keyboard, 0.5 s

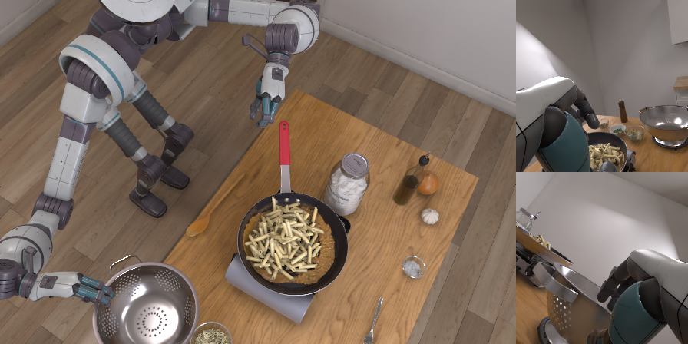R -379 1341 394, 68 72 -15, 71 -69 -9, 44, tips 22 28 153, 30 94 155, 6 89 154. L 38 1117 830, -32 80 -50, -20 46 86, 33, tips 24 -20 142, 25 -91 135, 9 -55 93. Camera 1479, 3 86 51, 100 -4 0

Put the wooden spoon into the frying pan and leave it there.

R> a48 r43 w17 z9 thumb 0 -1 0 index 0 -3 0 middle 0 2 0 L> a48 f89 w7 i10 q18 j9 x9 thumb 0 -5 -2 index 0 2 -1
